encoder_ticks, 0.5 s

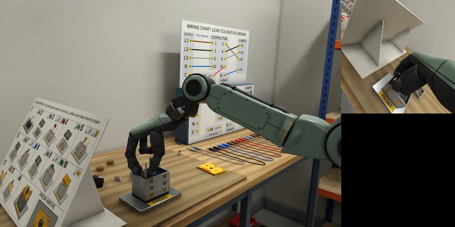R joints -36 -6 116 10 -71 -6, 415 313 111, -3 11 -99, 73 68 5, 19, tips 20 37 148, 31 75 150, 8 76 151, -13 48 77. Torso joints 796. Base. Camera -262 517 399, 91 -37 -19, -38 -93 2
1642,1976,3368,2160,1245,1982,19,20,37,148,31,75,150,8,76,151,-13,48,77,796,0,0,2048

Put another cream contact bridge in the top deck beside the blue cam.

1642,1976,3367,2159,1246,1982,21,20,36,148,31,76,150,8,77,151,-13,48,77,796,0,0,2048
